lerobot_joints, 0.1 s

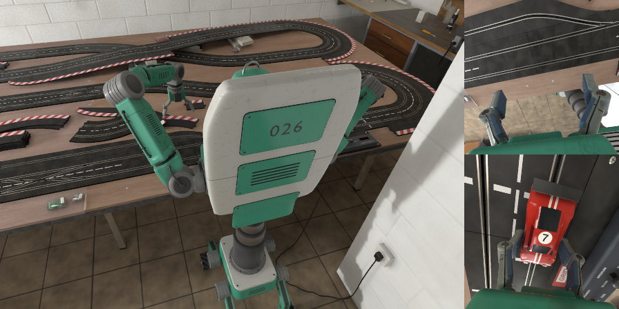R joints 141 52 -13 77 140 51 68, 430 -724 24, -1 -5 -100, -100 -2 1, 59. L joints 152 23 36 101 -36 -71 40, 471 219 268, 0 0 -100, 0 -100 0, 116. Torso joints 219. Base. Camera -719 332 1080, 70 -23 -68, -29 -96 2
{"right_j1.pos": 141.2, "right_j2.pos": 52.0, "right_j3.pos": -13.1, "right_j4.pos": 76.8, "right_j5.pos": 140.3, "right_j6.pos": 50.9, "right_j7.pos": 67.9, "right_grip.pos": 51, "left_j1.pos": 151.9, "left_j2.pos": 23.2, "left_j3.pos": 35.9, "left_j4.pos": 100.6, "left_j5.pos": -36.1, "left_j6.pos": -71.0, "left_j7.pos": 39.5, "left_grip.pos": 100, "t1.pos": 219.4, "forward.pos": 0.0, "left.pos": 0.0, "turn_left.pos": 0.0}

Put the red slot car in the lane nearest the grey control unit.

{"right_j1.pos": 140.5, "right_j2.pos": 52.2, "right_j3.pos": -12.7, "right_j4.pos": 76.5, "right_j5.pos": 140.2, "right_j6.pos": 50.6, "right_j7.pos": 68.0, "right_grip.pos": 42, "left_j1.pos": 151.9, "left_j2.pos": 23.2, "left_j3.pos": 35.9, "left_j4.pos": 100.6, "left_j5.pos": -36.1, "left_j6.pos": -71.0, "left_j7.pos": 39.5, "left_grip.pos": 100, "t1.pos": 219.4, "forward.pos": 0.0, "left.pos": -0.1, "turn_left.pos": 0.0}
